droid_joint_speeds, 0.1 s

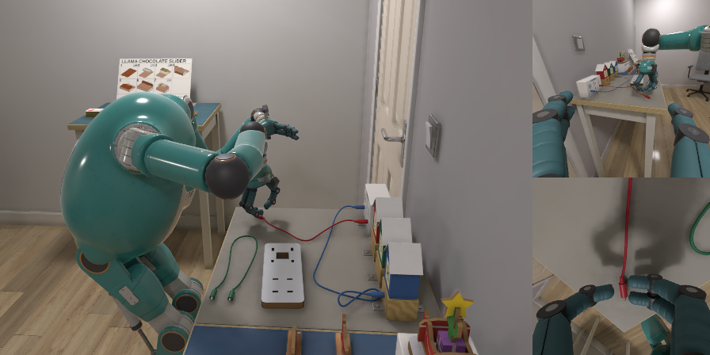R joints 97 71 -64 137 -91 85 45, 373 -141 30, 9 9 -99, -72 -68 -12, 16, tips 0 -17 129, 12 16 130, -12 16 130. L joints 30 28 31 126 -71 84 -137, 403 185 147, 25 -97 -7, -96 -24 -13, 126, tips 0 75 145, 12 -74 147, -12 -74 147. Torso joints 400. Base. Camera 430 -1385 623, -3 93 -37, 100 3 -2

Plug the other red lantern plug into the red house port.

[0.01, 0.00, 0.01, 0.02, 0.01, 0.00, 0.02, 0.87, 0.000, 0.000, 0.000, 0.000, 0.000, 0.000, 0.000, 0.000, 0.000, 0.00, 0.00, 0.00, 0.00, 0.00, 0.00, 0.00, 0.00, 0.000, 0.000, 0.000, 0.000, 0.000, 0.000, 0.000, 0.000, 0.000, 0.000, 0.000, 0.000, 0.00]
